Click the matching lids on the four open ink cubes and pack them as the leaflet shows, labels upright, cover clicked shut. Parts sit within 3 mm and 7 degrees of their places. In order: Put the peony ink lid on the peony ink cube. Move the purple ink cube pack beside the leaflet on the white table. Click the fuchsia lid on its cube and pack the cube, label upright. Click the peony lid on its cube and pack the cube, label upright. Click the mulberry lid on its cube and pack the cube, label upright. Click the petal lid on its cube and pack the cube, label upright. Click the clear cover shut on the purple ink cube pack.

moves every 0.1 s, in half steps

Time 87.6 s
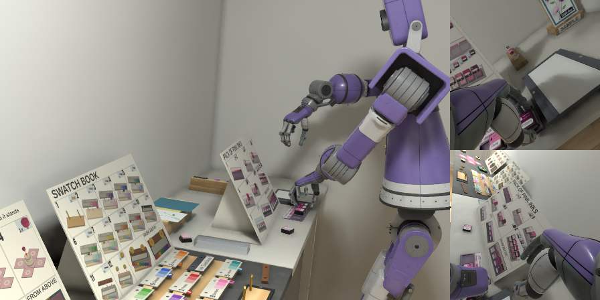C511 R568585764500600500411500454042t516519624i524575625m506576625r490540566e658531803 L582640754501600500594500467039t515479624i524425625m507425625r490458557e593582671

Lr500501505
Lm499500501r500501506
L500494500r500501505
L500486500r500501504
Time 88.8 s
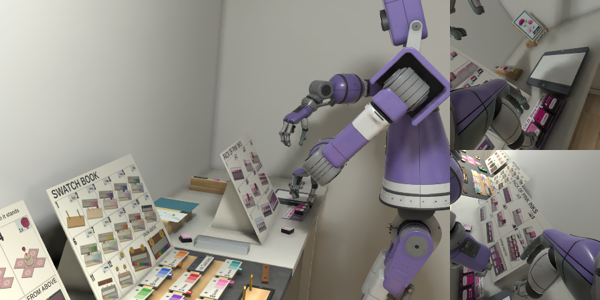C511 R568585764500600500411500454042t516519624i524575625m506576625r490540566e658531803 L577629739492599493569500428042t515482624i524425625m506425626r490460566e576580654

L494494485496516501500
hold
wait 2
Lt500501501i500498501
Lt499507502i498491502m499510495
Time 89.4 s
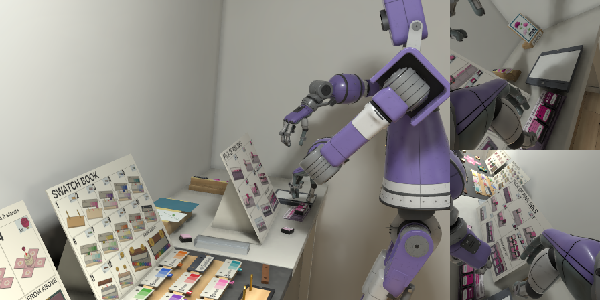C511 R568585764500600500411500454042t516519624i524575625m506576625r490540566e658531803 L577629738491599492566500425043t515482624i524424625m506425626r490460566e573579651

Lt499518502i495480502m499523480
Lt500525499i493477499m500530461
Lt501523497i494480496m501521456
Li496490497m501508471
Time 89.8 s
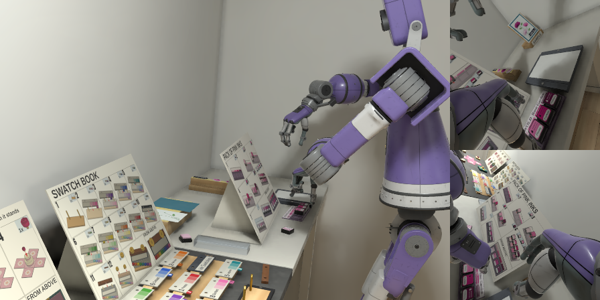C511 R568585764500600500411500454042t516519624i524575625m506576625r490540566e658531803 L577629738491599492566500425062t515506625i517402626m505455588r490460566e573579651

hold
Lm500500496
hold
hold
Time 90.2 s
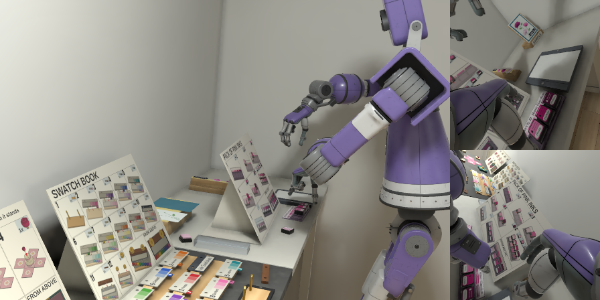C511 R568585764500600500411500454042t516519624i524575625m506576625r490540566e658531803 L577629738491599492566500425071t515512623i516395624m506456575r490460566e573579651

L499500496500504502500t499489501i499505501
L498500490500508502500t499484501i499510501
L493502481499516502500t500484501i500513501
L491502471497526505500t500487500i500513500e472482468
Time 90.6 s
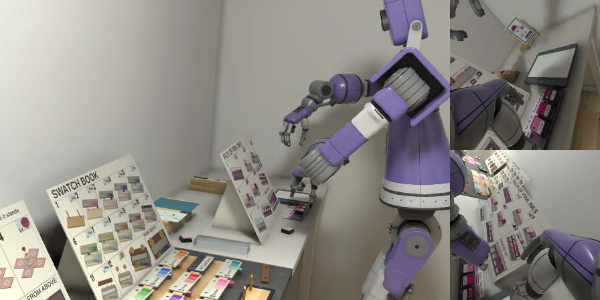C511 R568585764500600500411500454042t516519624i524575625m506576625r490540566e658531803 L576629735488599492559500419050t515496624i515407625m506456574r490460566e572578648

L489502462496534507500t500487500i500513500e462474456
L487502454494542510500t500493500i500513500
L485502446494548510500t500493500i500506500
L481502441497554511500t500497500i500505500
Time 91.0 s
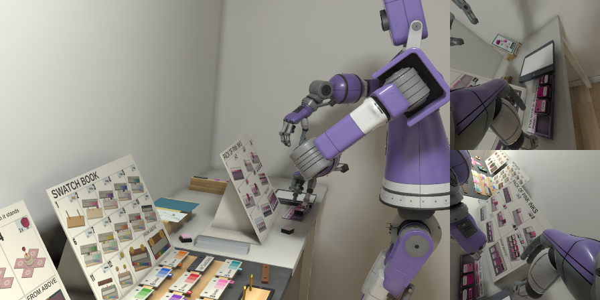C511 R568585764500600500411500454042t516519624i524575625m506576625r490540566e658531803 L572629725478597494529501404033t515486624i515420625m506456574r490460566e564572637

L481504439497554511500t500492500i500507500m500500499r500500499
L481504439497554513500t500501500i500502500m501500500r501500500e464444430
L481502439499554513500t501494499i501507499m500500499r500500499e467438434
L481502439501554512500t500502500i500498500m500500501r500500501e472438437
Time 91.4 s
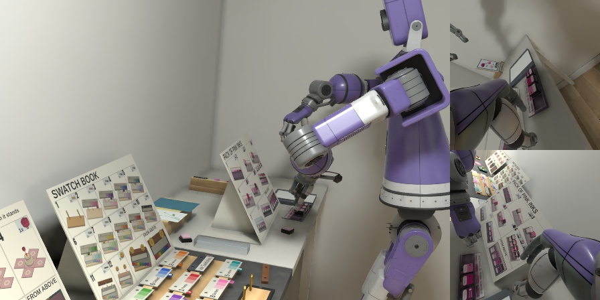C511 R568585764500600500411500454042t516519624i524575625m506576625r490540566e658531803 L568630712468595504489500401026t515482624i516426625m506456574r490460565e556561621

L481504439503554512500
L479504441504552509500
L479504439504552509500
L480508443504550509500
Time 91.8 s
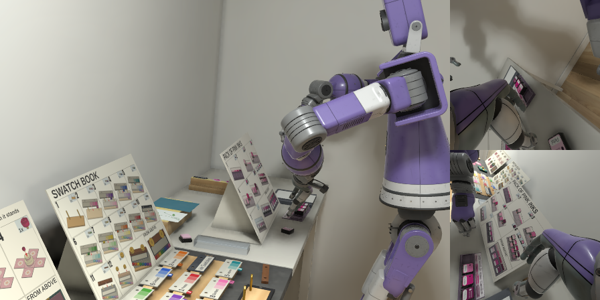C511 R568585764500600500411500454042t516519624i524575625m506576625r490540566e658531803 L564630700465591521451501413029t515484624i515422625m506456575r490460566e552547610

L479512448504546509500
L483518455504540507500
L487524464503530505500
L490526478503520503500
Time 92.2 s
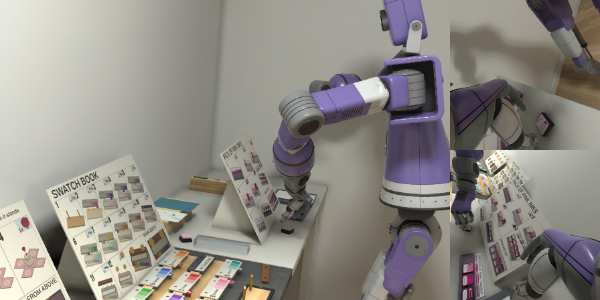C511 R568585764500600500411500454042t516519624i524575625m506576625r490540566e658531803 L561633692467589532431501427029t515484624i515422625m506456575r490460566e550538609

L495522489
L499516496
hold
hold
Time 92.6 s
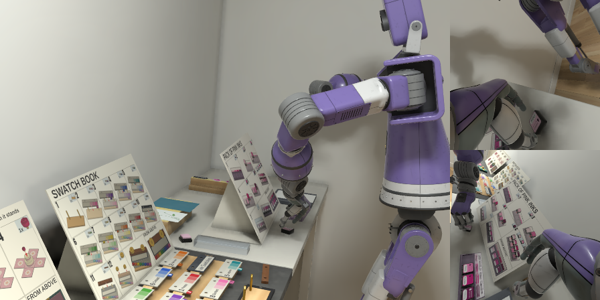C511 R568585764500600500411500454042t516519624i524575625m506576625r490540566e658531803 L561637690467588534428501430029t515484624i515422625m506456575r490460566e550539609

L500500500500502500500
hold
hold
L498512500t500499500i500502500
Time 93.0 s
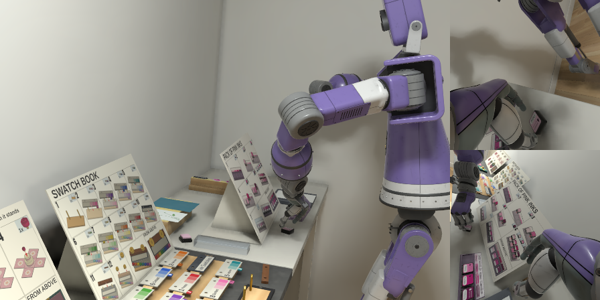C511 R568585764500600500411500454042t516519624i524575625m506576625r490540566e658531803 L561637690468588534428501431029t515484624i515422625m506456575r490460566e549539610

L498524500t500495500i500504500m500500499r500500499
L500526500t500497500i500502500
L500522500t500496500i500503500
Lt501490498i501511498m500500498r500500498
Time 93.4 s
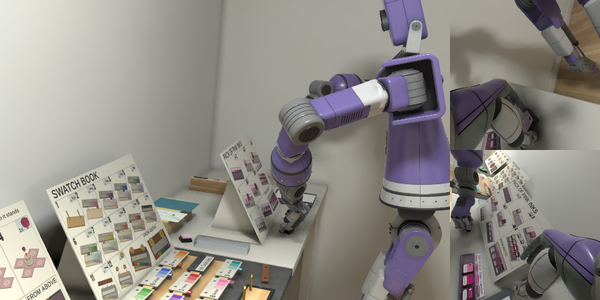C511 R568585764500600500411500454042t516519624i524575625m506576625r490540566e658531803 L560642690468588534428501431024t515480624i515426625m506456574r490460566e550543611

L502504501t500497500i500503500m500500501r500500501
L500502500498498500500t500502500i499498500m500500501r500500501
Lt500499500i500501500m500500501r500500501
L500500500500500500500t501491498i501510498m500500497r500500498
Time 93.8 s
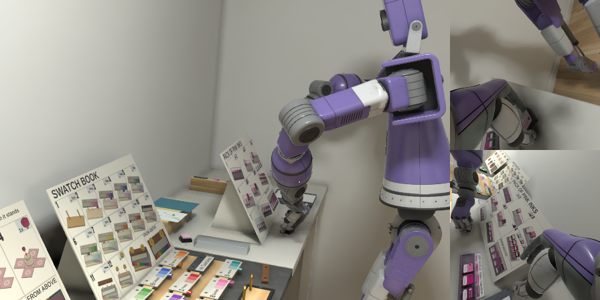C511 R568585764500600500411500454042t516519624i524575625m506576625r490540566e658531803 L561642690467588533428500430020t515477624i515428625m506457574r490460566e550543611

Lt501489498r500500497
Lt501493499i501507499m500500497r500500497
L500496498m500500497r500500497
L499486494500498500500t500493499i500507499m500500497r500500497
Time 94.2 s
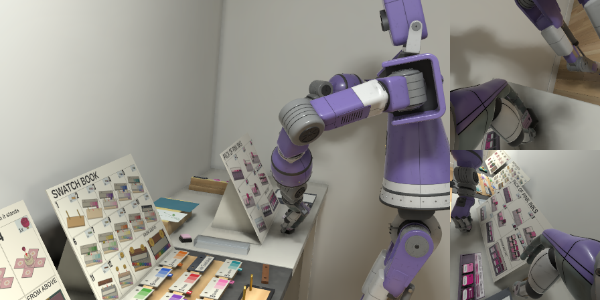C511 R568585764500600500411500454042t516519624i524575625m506576625r490540566e658531803 L561642690468588534428500431017t515475624i516431625m506457570r490460563e550543611

L493476481500494500500t500492499i500508499m500500497
L483474457500486500500t501491498i501509498m500500497r500500497
L475474432500478500500t501490498i501510498m500500497
L467476415500474500500t501489498i501511498m500500497r500499497
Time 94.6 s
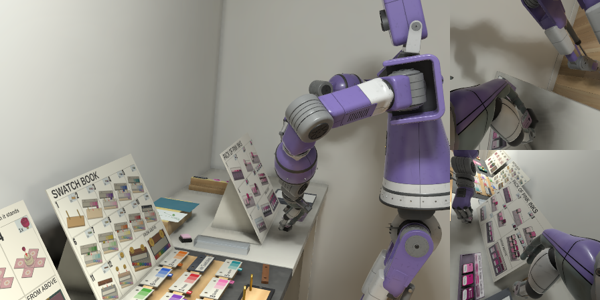C511 R568585764500600500411500454042t516519624i524575625m506576625r490540566e658531803 L556636679464588529437500422016t515475624i515431625m506456566r490459559e553539600

L461478409500470500500m500500497
L457480408500470500500t501488497i501512497m500499498r500499498
L451482409500468500500t501487497i502513497m500499498r500499498
L446484412500468500500t501485496i502515496m500499499r500499499
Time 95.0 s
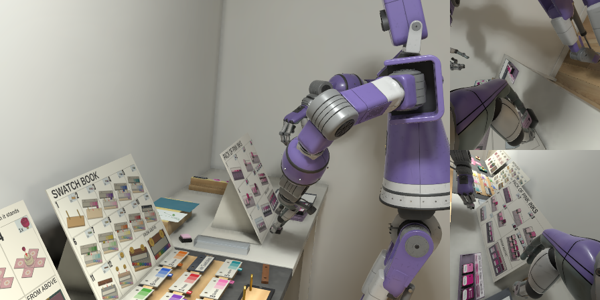C511 R568585764500600500411500454042t516519624i524575625m506576625r490540566e658531803 L547632659458588520457500410016t515475624i515432625m506456563r490458556e564533583

L436486417500466500500t502484496i503516496r500499499
L428490425500466500500
L418492442500468500500t502483496
L407494457498468500500i502517495
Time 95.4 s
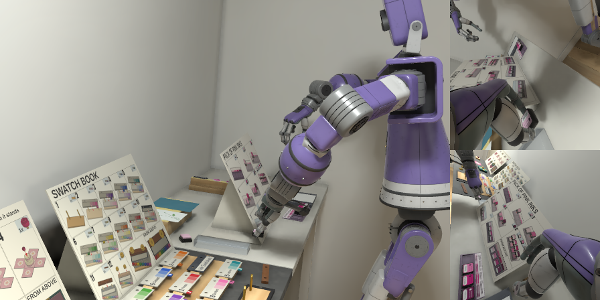C511 R569585764500600500411500454042t516519624i524575625m506576625r490540566e658531803 L533630645455588511477501403016t515475624i516432625m506455563r490457556e570530576

L397496476498468500500t502482495i502518495
L396500495500470500500t502481495i502519494
L398502513500472500500t502480494i502520494
L398502527500474502500
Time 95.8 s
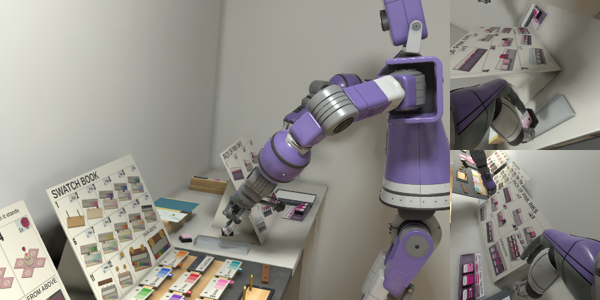C511 R568585764500600500411500454042t516519624i524575625m506576625r490540566e658531803 L508630643454589500502500400016t515475624i515432625m506455563r490457556e564531582

L400502537499476502500
L400504545498478500500
L409504547500480500500
L422506544500482502500
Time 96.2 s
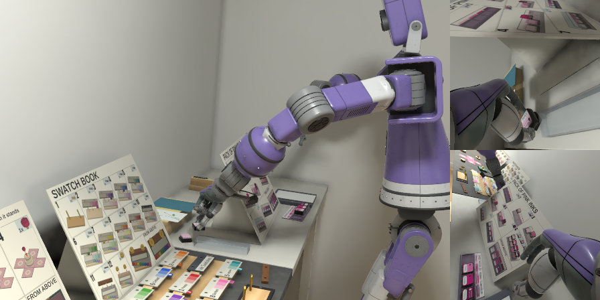C511 R568585764500600500411500454042t516519624i524575625m506576625r490540566e658531803 L487631651454589492518501402016t515474624i515432625m506455563r490457556e553533598

L444506532499486502500
L466506521498492500500
L481504513
hold
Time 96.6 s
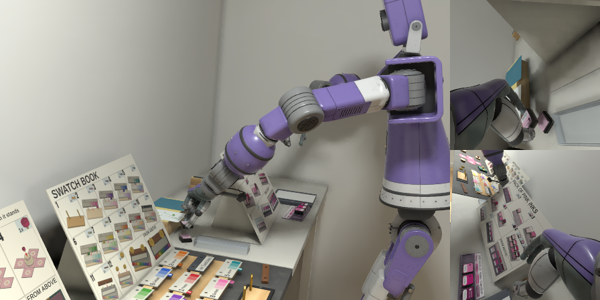C511 R568585764500600500411500454042t516519624i524575625m506576625r490540566e658531803 L480631655455588489523500403016t515474624i515432625m506455563r490457556e549535608

hold
hold
L500510502500496502500
L499522502500492502500
